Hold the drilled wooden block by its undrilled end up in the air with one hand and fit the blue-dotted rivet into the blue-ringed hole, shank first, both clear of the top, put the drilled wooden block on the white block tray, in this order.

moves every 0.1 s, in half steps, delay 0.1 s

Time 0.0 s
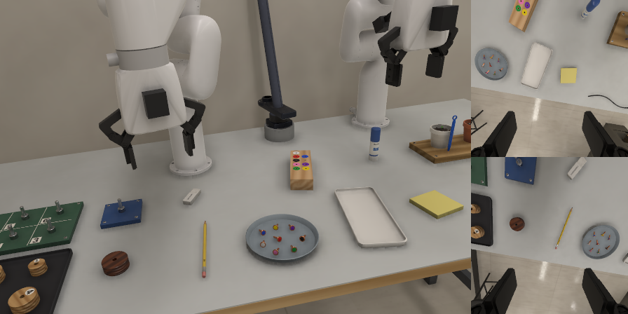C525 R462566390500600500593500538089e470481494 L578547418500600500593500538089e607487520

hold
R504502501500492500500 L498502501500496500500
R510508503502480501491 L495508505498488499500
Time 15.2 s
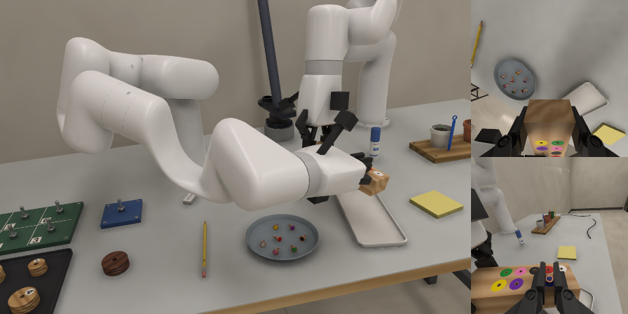C525 R552581404578522559557514419011e422536428 L536585428491597479572521566056e602488519

hold
hold
hold
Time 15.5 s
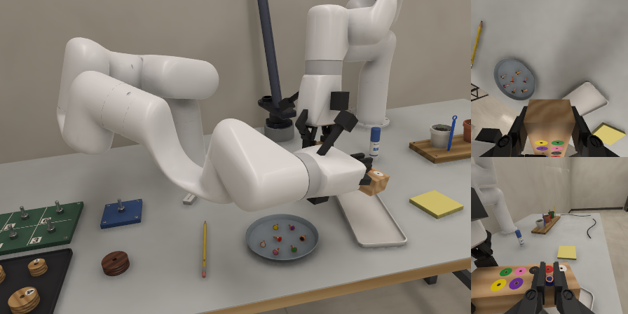C525 R552581404578522559557514419011e422536427 L537585428491597479572521566056e602488519

R500500500500500500510
R500500500500500500507
hold
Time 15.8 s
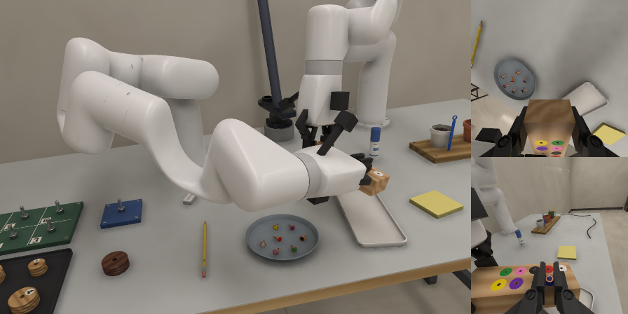C525 R552581404578522559557514419012e422536427 L537585428491597479572521566056e602488519

hold
hold
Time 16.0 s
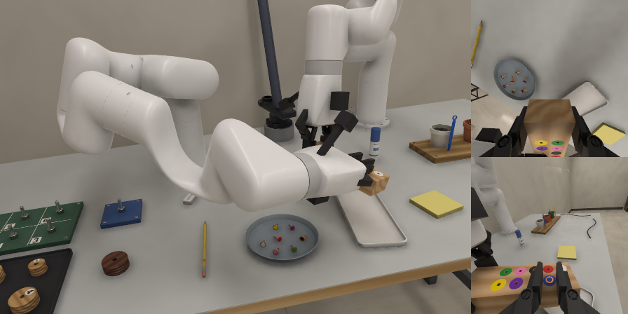C525 R552581404578522559557514419018e422536427 L537585428491597479572521566056e602488519

hold
R500496500
R500490500
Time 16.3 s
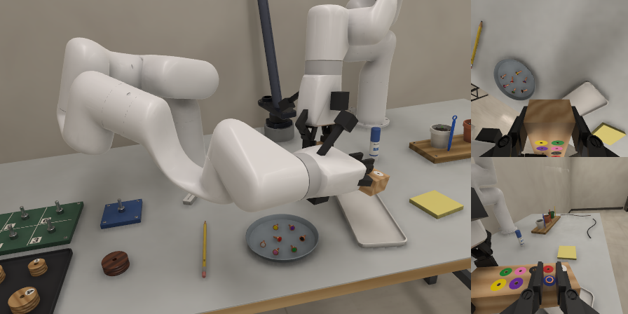C525 R552581404578522559557514419018e422536427 L537585428491597479572521566056e602488519

R490480491 L506502502499506498500
R471470476 L515510504500514494500
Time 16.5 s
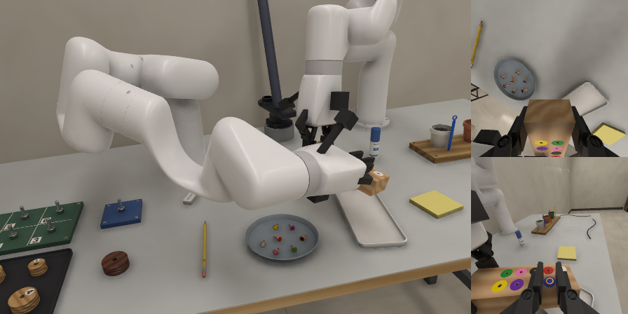C525 R552580404578522559557514419018e422535428 L537585428491597479572521566056e602488519

R453466460499502502503 L533524507499528489500
R440470453 L554536508498544483500
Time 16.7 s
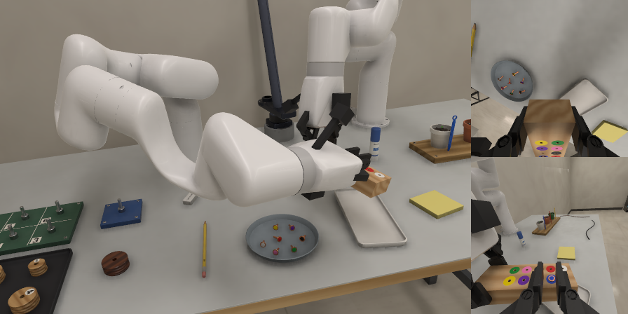C525 R549577401578522559557514419018e421534429 L539587428493597479577519561056e602488519

R448478463500498500516 L569548513496556478500
R468488475 L577554513494562478500
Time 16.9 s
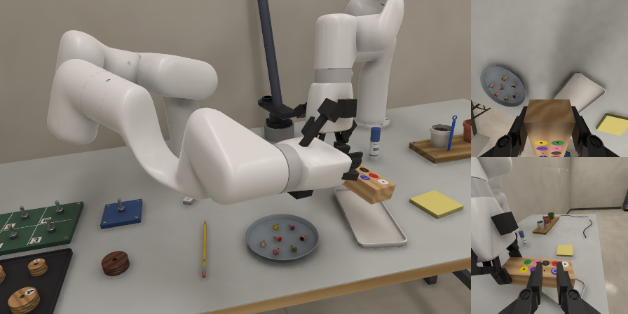C525 R541573395578522558556514419026e418532431 L547592430496598479590513541056e605488519

R489496493501498498528 L573560514492560477500
L565564512491550481500
